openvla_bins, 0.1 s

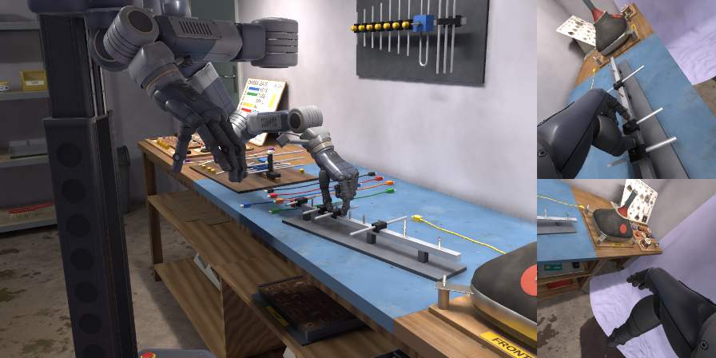R -95 -16 843, 3 97 25, 91 8 -41, 96, tips 15 -12 123, 21 106 124, 4 106 125, -13 107 122, -28 104 102. L 163 70 1276, 6 98 19, -62 -11 78, 17, tips 15 -24 124, 15 -69 125, 7 -43 70, -10 -41 61, -22 -40 56. Base. Camera 452, -4 -97 -24

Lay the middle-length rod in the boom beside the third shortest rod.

128 128 128 128 128 128 255 128 128 128 128 128 128 128 128 128 128 128 128 128 128 128 128 122 127 128 128 128 63 128 128 128 128 128 128 127 128 129 128 128 128 127 128 129 128 128 128
